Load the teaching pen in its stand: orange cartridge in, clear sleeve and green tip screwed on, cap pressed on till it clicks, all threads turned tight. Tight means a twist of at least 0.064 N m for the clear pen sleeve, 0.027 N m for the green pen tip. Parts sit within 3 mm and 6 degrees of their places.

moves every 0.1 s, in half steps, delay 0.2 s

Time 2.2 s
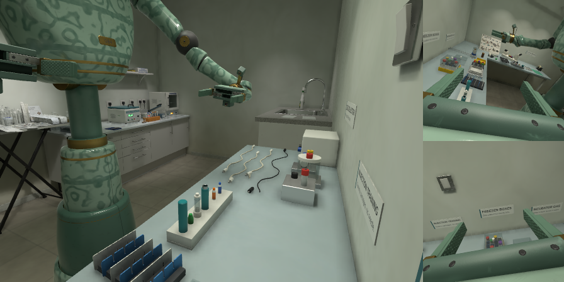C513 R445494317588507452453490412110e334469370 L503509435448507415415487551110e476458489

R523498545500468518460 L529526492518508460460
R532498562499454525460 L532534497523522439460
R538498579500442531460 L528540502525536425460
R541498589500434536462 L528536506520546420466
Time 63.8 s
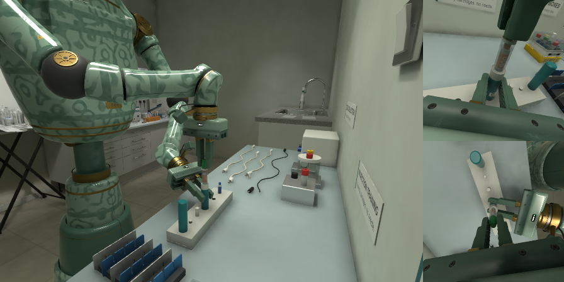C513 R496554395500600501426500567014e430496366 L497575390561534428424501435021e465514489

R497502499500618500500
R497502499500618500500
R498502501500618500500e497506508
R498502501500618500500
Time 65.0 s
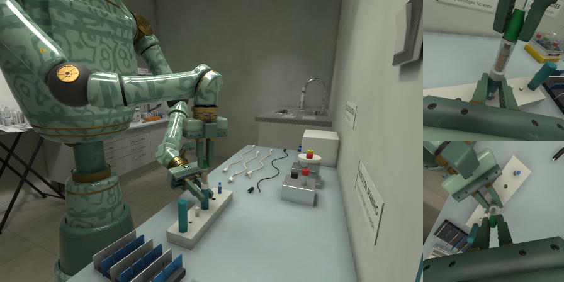C513 R496554395500600500591500540014e428500372 L497575391561534428424500435021e465514489

R500498500500454500500
R501498502501422502500
R501500502501398502500
R500500500500390500500
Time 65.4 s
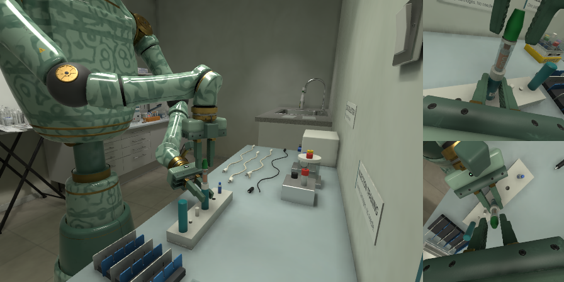C513 R496554395500600500578500562024e428499371 L497575391561534428424500435021e466513489

R499498498500388500500
R499498498500386500500
R500500500500388500500
R501498502500388500500
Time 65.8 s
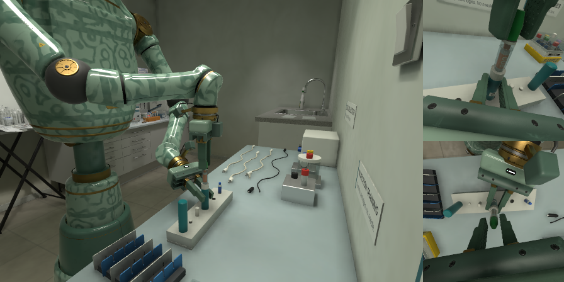C513 R496554395500600500495500600024e429498368 L497575391561534428424500435021e466513489

R500498500501388502500
R500500500501388502500
R500500500500388500500
R500498500500386500500
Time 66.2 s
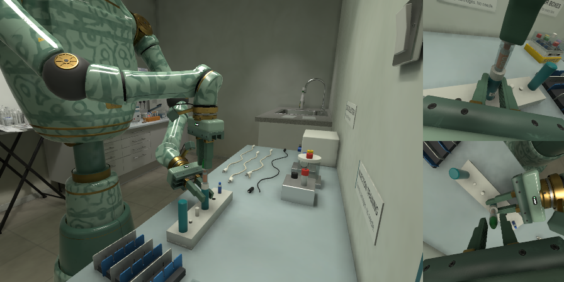C513 R496554395500600500428500570024e430496366 L497575391561534428424500435021e466513489

R500498500500386500500
R500500500500388500500
R500500500500388500500
R500498500500388500500
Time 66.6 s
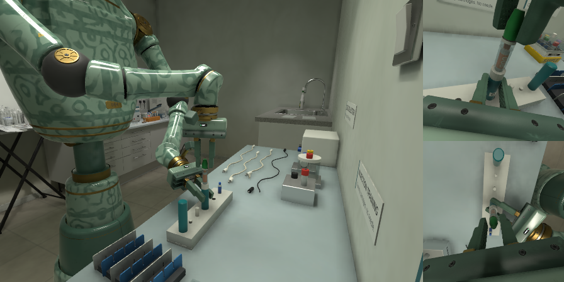C513 R496554395500600500402500480024e431494364 L497575391561534428424500435021e466513489

R498498501501386502500
R498500501501388502500
R500500500500388500500
R501498497500386500500
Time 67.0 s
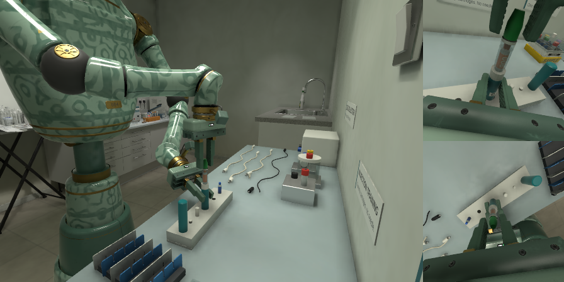C513 R496554395499600500442500418024e431493363 L497575391561534428424500435021e466513489

R500498500500386500500
R498500501500388500500
R500500500502396499500
R500500500503436501500
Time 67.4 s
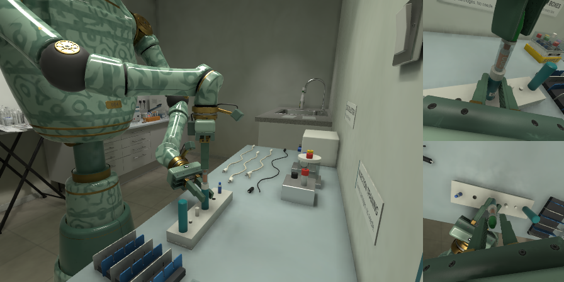C513 R496554395500600500524500403024e432492362 L497575391561534428424500435021e466513489

R500500500500476500500
hold
hold
R498498501500552500489
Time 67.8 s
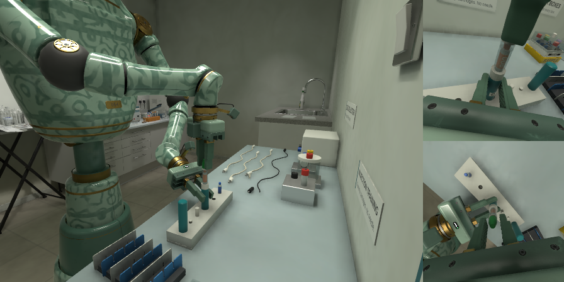C513 R496554395500600500560500420024e432491362 L497575391561534428424500435021e466513489

R498498501500602500500
R500500500500616500500
R500500500500616500497
R500500500500618500500
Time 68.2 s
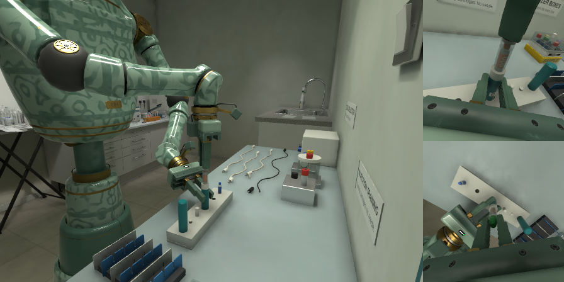C513 R496554395500600500516500401015e432492362 L497575390561534428424500435021e466513489

R500500500500620500500
R499500498498620501500
R499500498498618501500
R499500498499618498500
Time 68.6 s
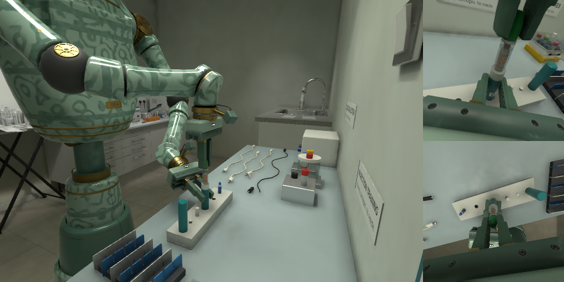C513 R496554395500600501433501426014e431493364 L497575390561534428424500435021e466513489

R497500499499618498500
R497500499498618501500
R500500500498618501500
R500500500500618500500
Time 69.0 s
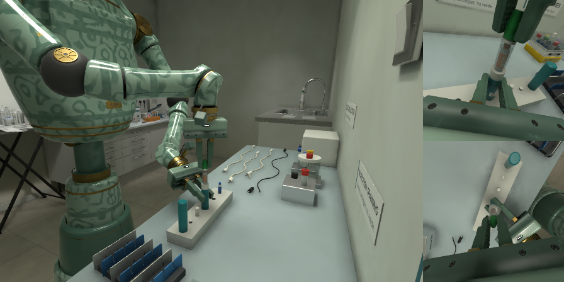C513 R496554395500600501400500507014e430495365 L497575390561534428424501435021e465513488

R498500501500618500500e497504504
R497500499500618500500
R498500501500618500500
R498500501500618500500
